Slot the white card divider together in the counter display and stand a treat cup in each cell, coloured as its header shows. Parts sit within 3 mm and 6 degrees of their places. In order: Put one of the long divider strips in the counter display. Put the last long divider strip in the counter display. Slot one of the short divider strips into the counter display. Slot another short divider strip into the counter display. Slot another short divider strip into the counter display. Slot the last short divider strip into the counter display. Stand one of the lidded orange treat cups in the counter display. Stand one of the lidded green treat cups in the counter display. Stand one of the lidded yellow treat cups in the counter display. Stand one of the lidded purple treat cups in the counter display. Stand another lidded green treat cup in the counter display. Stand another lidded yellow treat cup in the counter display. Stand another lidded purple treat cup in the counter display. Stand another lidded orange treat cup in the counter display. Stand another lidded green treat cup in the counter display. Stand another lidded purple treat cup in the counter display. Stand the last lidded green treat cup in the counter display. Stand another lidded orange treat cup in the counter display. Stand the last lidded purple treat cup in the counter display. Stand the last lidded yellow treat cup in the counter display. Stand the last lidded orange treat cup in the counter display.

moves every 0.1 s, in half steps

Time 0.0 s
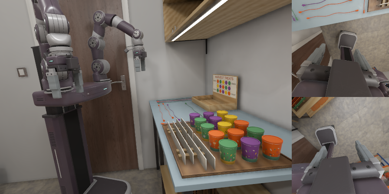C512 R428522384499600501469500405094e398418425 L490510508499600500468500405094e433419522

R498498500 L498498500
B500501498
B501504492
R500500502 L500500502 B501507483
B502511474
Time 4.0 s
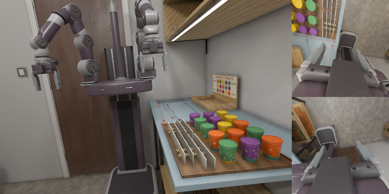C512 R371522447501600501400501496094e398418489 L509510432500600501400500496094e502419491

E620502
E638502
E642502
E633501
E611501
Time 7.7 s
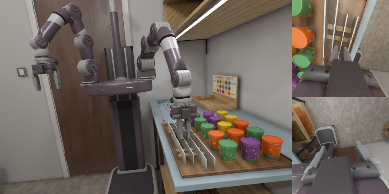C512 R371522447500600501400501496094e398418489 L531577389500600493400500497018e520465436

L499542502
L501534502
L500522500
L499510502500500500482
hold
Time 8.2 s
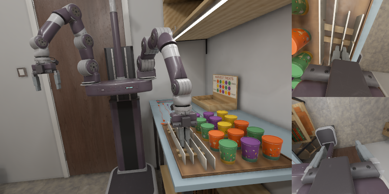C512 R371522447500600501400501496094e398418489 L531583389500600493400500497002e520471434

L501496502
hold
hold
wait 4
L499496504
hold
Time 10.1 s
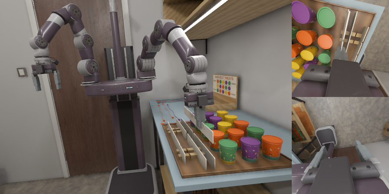C512 R371522446501600501400501496094e398418489 L549563385504600494400504497002e525462439

L613486481501498489500
L614488490500500487500
L616490504499500490500
L615492516499498490500
L613496529501498489500
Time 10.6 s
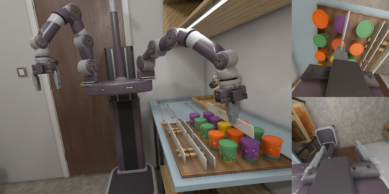C512 R371522447501600501400501496094e398418489 L580561385512599495401512496002e539472440

L610498541501500489500
L604498551502500491500
L602498556500498494500
L596500564500498494500
L590502572
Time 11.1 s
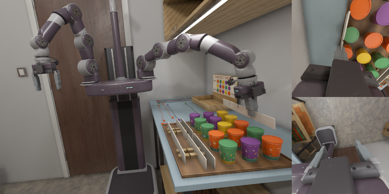C512 R371522447500600501400501496094e398418489 L607561399518598496402518496002e552478447

L584502580501500496500
L579504585
L570506590502498499500
L564506592
L555506594502500501500
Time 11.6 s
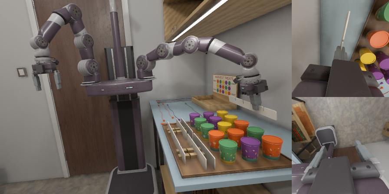C512 R371522447500600501400500496094e398418489 L627563422518598496402518495002e564479459

L543506591501500504500
L528504573
L516504554501500502500
L514504554501500504500
L516504570502500506500
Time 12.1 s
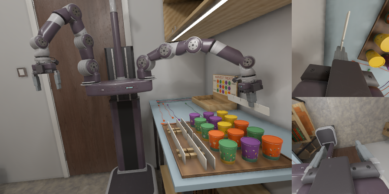C512 R371522447500600501400500496094e398418489 L634565440514599497401514495002e569479469

L516508589500500508500
L513508600500500508500
L509506587500498506500
L503504568502498506500
L498504557502500506500
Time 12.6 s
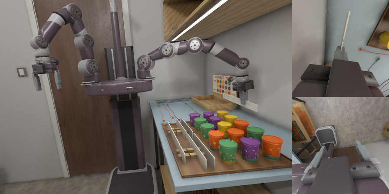C512 R371522447500600501400500496094e398418489 L637568462508600497400507495002e574478481

L497502559
L498502580499500504500
L498502601500500506500
L494502608502500506500
L494500606501500504500
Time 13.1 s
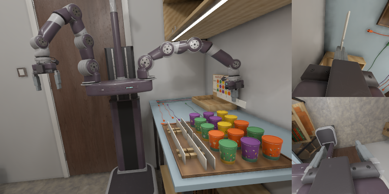C512 R371522447500600501400500496094e398418489 L637569485503600496400503495002e576476493

L495498604
L492500600501500502500
L492498600
L492498600502500501500
L494498600503500503500
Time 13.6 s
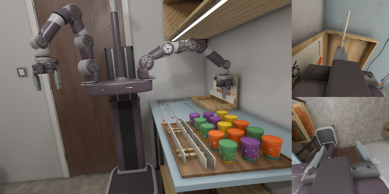C512 R371522447500600501400500496094e398418489 L635569512502600496400501495002e576474509

L493500598
L493500583
L493498562
L495496533
L498498509
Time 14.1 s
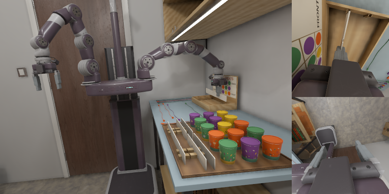C512 R371522447500600501400500496094e398418489 L634569529501600497400501495002e576476519

hold
L499498498
hold
hold
L497496497
hold
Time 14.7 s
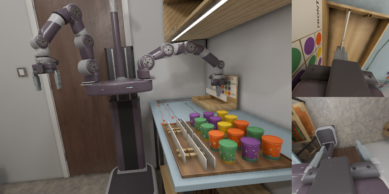C512 R371522447500600501400500496094e398418489 L634569529501600497400501495002e576476519

hold
hold
L495508491498500501500
L492518486
L491516484
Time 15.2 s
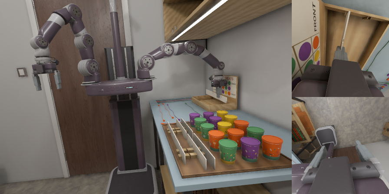C512 R371522447500600501400500496094e398418489 L633572527500600496400500495002e576477519

L496508487500498500500
L498506494496498501500
L498512499494500500500
L499520502
L499530502498500499500
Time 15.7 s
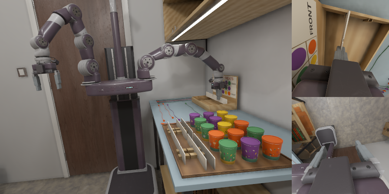C512 R371522447500600501400500496094e398418489 L633576526500600493400500495002e576480519

L498534501
L498532501
L498524501
L498516501
L498506501
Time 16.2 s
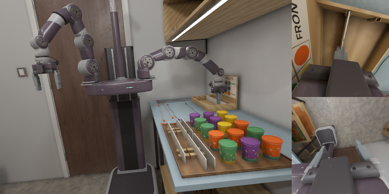C512 R371522447500600501400500496094e398418489 L633583526500600493400500495002e577486520

hold
hold
L498500499500500500511
hold
hold
L498498501
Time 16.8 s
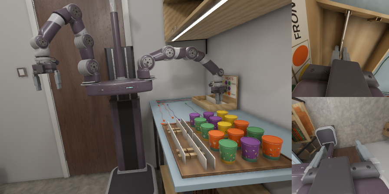C512 R371522447500600501400500496094e398418489 L633583526500600492400500495013e577486520

L498478499
L499444496
L499436475
L500460442
L501482412
